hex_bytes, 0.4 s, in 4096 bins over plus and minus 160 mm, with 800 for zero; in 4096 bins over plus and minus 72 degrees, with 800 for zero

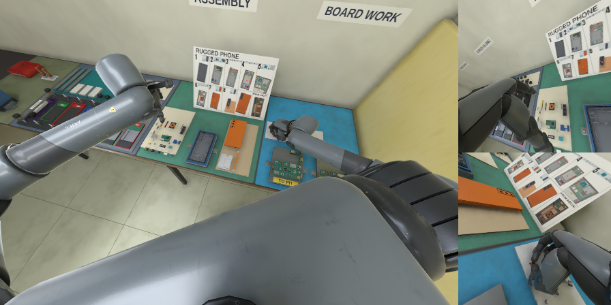R 244 669 466, -1 100 0, -37 -1 93, 0, tips 17 36 108, 25 56 109, 6 44 75, -13 40 66. L -253 408 409, 0 100 0, 34 0 -94, 96, tips 17 13 122, 29 -106 123, 6 -107 125, -18 -107 121. Base. Camera 676, 0 88 48, 100 0 0

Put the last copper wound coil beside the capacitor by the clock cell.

8047FB7D4800800800FFF80A8107ED7FD7F67EC8008007D88038007DC800800800800800800000800800800800800800800800800800800800800800800
